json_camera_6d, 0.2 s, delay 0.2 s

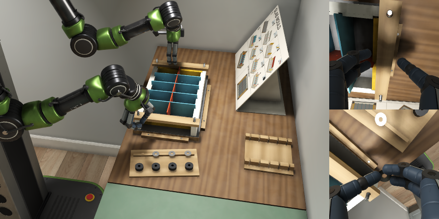R -87 54 1303, 3 76 65, -76 44 -48, 7, tips 0 -13 130, 12 6 129, -12 16 132. L 39 -220 1601, 1 79 61, 18 -60 78, 45, tips 0 32 145, 12 -30 146, -12 -30 147. Base. Camera 1833, 0 -76 -64
{"right": {"position": [-0.087, 0.054, 1.303], "rotation": [0.654, 0.475, -0.589, -0.756, 0.441, -0.484], "gripper": 0.007, "thumb": [0.000, -0.013, 0.130], "index": [0.012, 0.006, 0.129], "middle": [-0.012, 0.016, 0.132]}, "left": {"position": [0.039, -0.220, 1.601], "rotation": [-0.984, -0.098, 0.152, 0.180, -0.602, 0.778], "gripper": 0.045, "thumb": [0.000, 0.032, 0.145], "index": [0.012, -0.030, 0.146], "middle": [-0.012, -0.030, 0.147]}, "base": [0.000, 0.000, 0.000]}

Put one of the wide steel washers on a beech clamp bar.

{"right": {"position": [-0.090, -0.006, 1.339], "rotation": [0.861, 0.319, -0.396, -0.508, 0.569, -0.647], "gripper": 0.000, "thumb": [0.000, -0.010, 0.128], "index": [0.012, 0.007, 0.129], "middle": [-0.012, 0.011, 0.130]}, "left": {"position": [0.039, -0.220, 1.601], "rotation": [-0.984, -0.098, 0.152, 0.180, -0.602, 0.778], "gripper": 0.044, "thumb": [0.000, 0.032, 0.145], "index": [0.012, -0.031, 0.146], "middle": [-0.012, -0.030, 0.147]}, "base": [0.000, 0.000, 0.000]}
